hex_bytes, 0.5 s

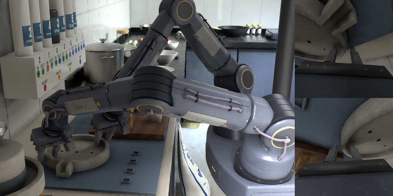R -154 519 1179, -31 87 39, -79 0 -62, 36. L -310 518 1056, -31 87 39, -79 0 -62, 36. Base. Camera 565, 0 30 95, 100 0 0

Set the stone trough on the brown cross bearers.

8027FE802800800800FFC7FC80180B800800800FFF800800800
